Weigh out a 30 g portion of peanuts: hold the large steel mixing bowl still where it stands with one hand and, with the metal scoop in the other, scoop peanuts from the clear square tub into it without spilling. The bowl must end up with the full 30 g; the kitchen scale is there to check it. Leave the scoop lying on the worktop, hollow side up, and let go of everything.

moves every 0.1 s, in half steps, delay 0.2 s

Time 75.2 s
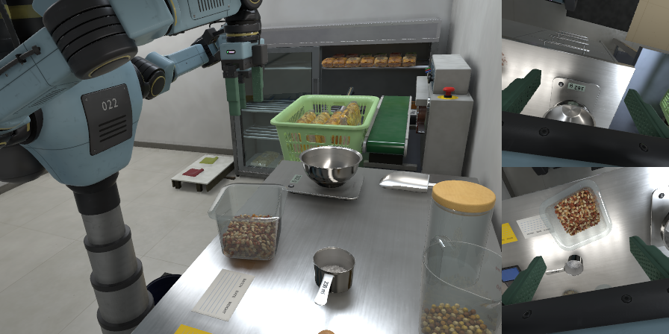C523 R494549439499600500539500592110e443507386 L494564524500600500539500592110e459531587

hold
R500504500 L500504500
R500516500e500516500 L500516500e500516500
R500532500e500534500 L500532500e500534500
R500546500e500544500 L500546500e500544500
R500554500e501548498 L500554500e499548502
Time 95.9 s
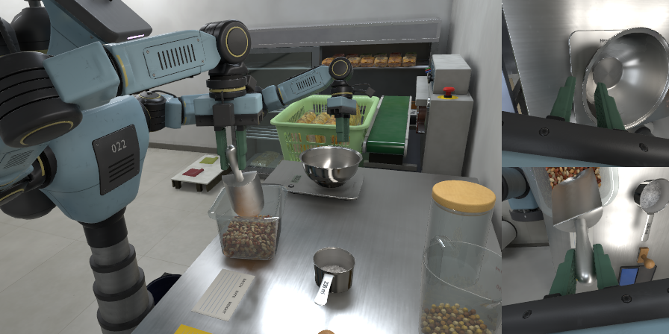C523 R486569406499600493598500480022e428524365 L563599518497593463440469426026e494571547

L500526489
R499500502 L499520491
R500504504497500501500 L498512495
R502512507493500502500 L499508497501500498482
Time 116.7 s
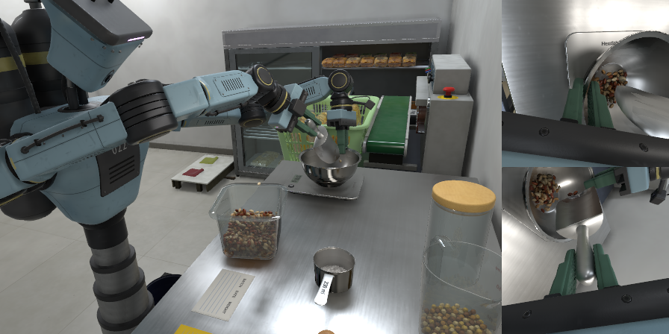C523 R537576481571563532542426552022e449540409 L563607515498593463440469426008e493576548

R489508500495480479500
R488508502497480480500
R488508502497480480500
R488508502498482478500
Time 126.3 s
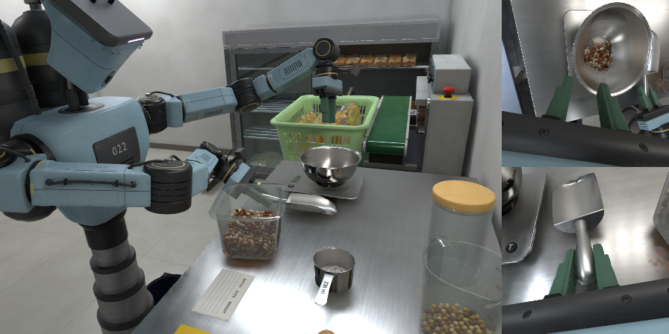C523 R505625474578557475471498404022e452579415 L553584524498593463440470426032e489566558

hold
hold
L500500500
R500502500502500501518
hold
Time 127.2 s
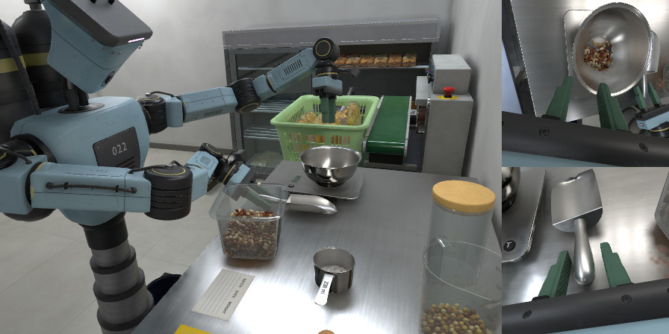C523 R505626474578557475471499404040e452582415 L553584524498593463440470426032e489566558

R495484502e504476501
R490472503499500504500e506460502
R490458505500500506500e504464500
R490448505503498514500e505460493
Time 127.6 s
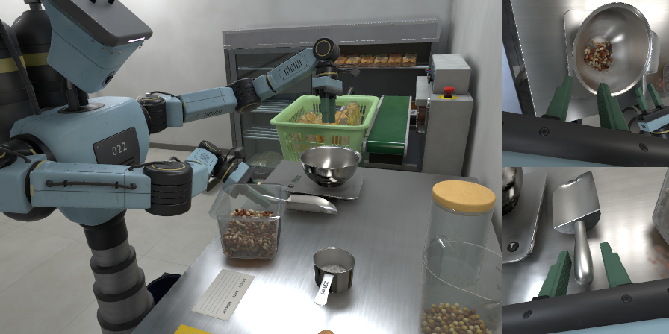C523 R504624474578557475471499404040e452580415 L553584524498593463440470426032e489566558

R493442502506498522500e506442491
R497436501508498529500e504446489
R498436499508498533500
R497442490509498536500e499464480
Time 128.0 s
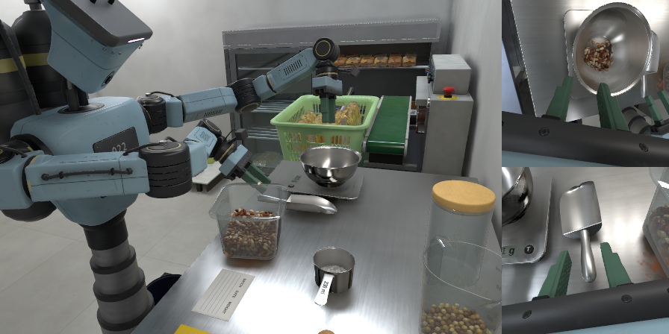C523 R502611475570568478472498404040e453569414 L553584524498593463440470426032e489566558

R497450480509496536500e499456476
R496460466509496536500e498458467
R492468456510498534500e498462463
R489472451510498534500e496476455
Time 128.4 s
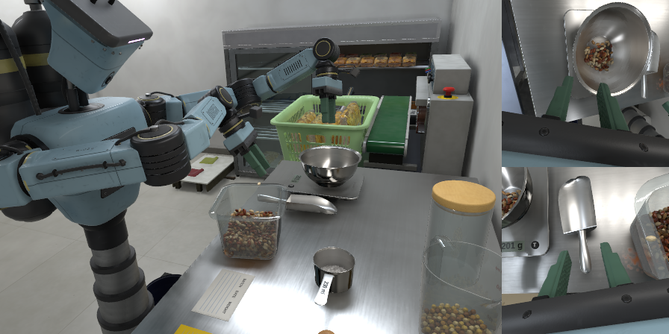C523 R502599472550585485475498403040e453560410 L553584524498593463440470426032e489566558

R490474449508496535500e495480459
R489482451508496535500e494480465
R488490454510498534500e496490471
R489502461508498533500e494494476
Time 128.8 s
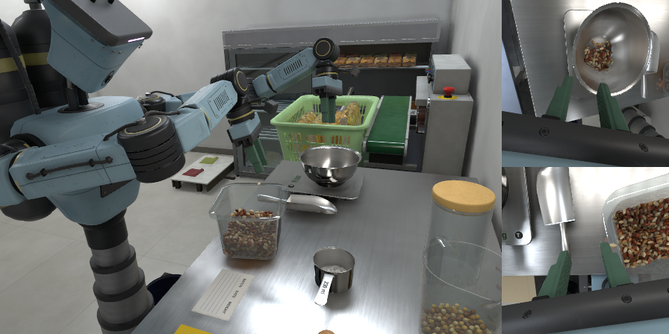C523 R499593461526596493478498402040e452554401 L553584524498593463440470426032e489566558

R490514470506498528500e497496486
R492516482505498521500e500502494
R495514490503498514500
hold
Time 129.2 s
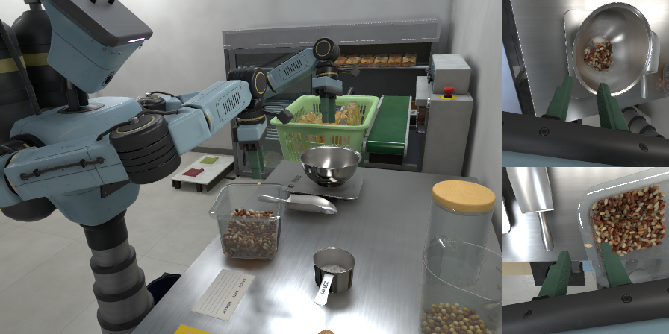C523 R497594454506600499480500402040e451552396 L553584524498593463440470426032e489566558

hold
R500500500
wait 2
R500504500
R500510500
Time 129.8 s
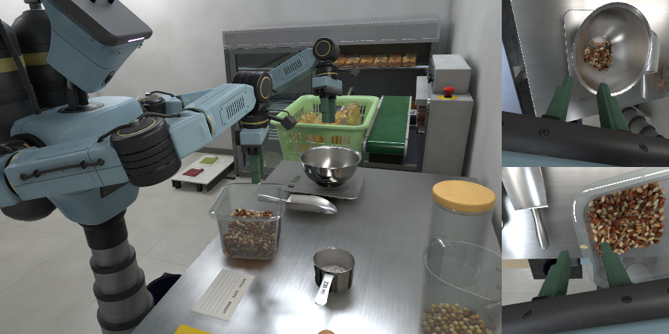C523 R497595453499600500481500402040e451553395 L553584524498593463440470426032e489566558

R501516498
R501518496
R500516494
R497512490501502498500
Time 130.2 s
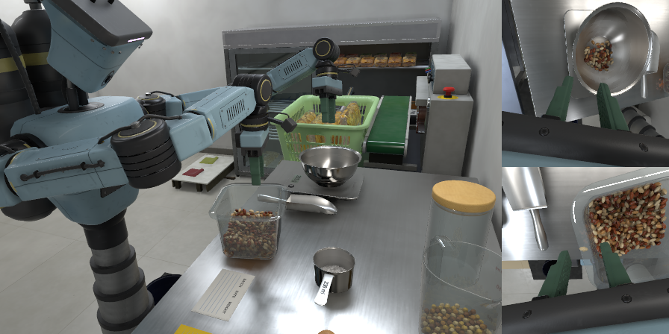C523 R497597453499600500481500402040e452554395 L553584524498593463440470426032e489566558

R498506484
R497502481500500500500
R497500481
R497500480
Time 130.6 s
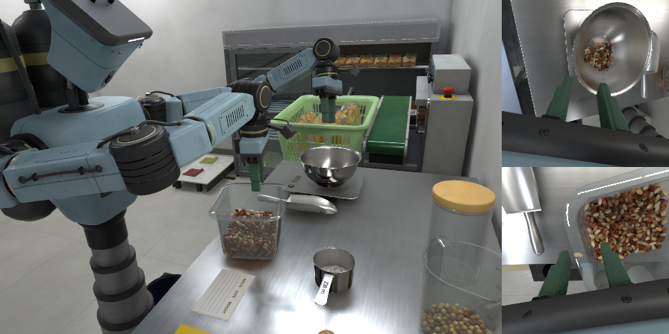C523 R496600450500600500480500402040e451556392 L553584524498593463440470426032e489566558

R497494480
R497486481
R494470483503500499500
R492456482505500498500
